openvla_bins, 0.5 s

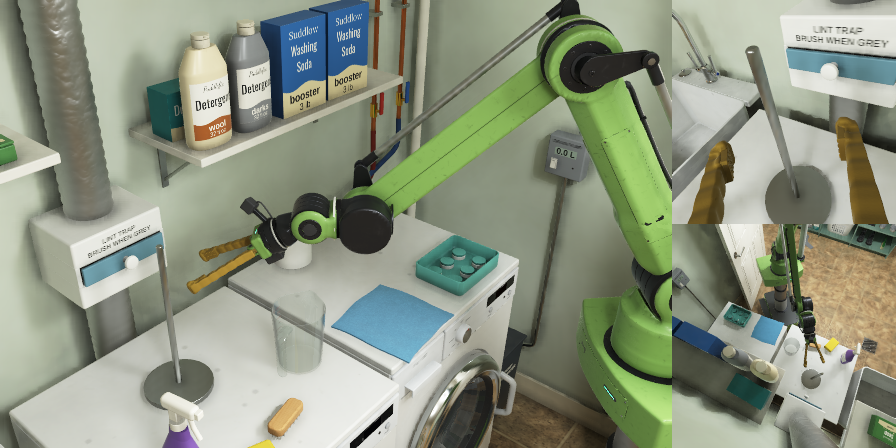R -268 92 1388, -87 40 28, 4 -51 86, 96. Camera 1076, 0 -86 -50

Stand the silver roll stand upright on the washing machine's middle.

90 141 125 130 129 128 115
